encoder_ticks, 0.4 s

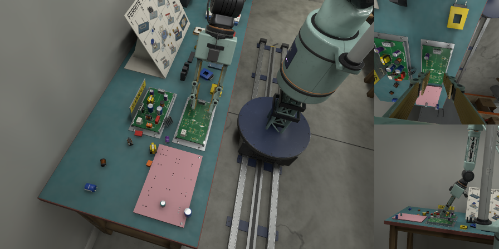R joints -38 40 133 -67 -24 16, 463 498 92, -2 47 -89, -100 -2 1, 48. Torso joints 158. Base. Camera 418 1045 772, 9 -54 -84, -96 -28 7
1617,2502,3560,1283,1773,2225,48,158,0,0,2048

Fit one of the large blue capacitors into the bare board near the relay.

1535,2511,3480,1203,1795,2392,48,158,0,0,2048
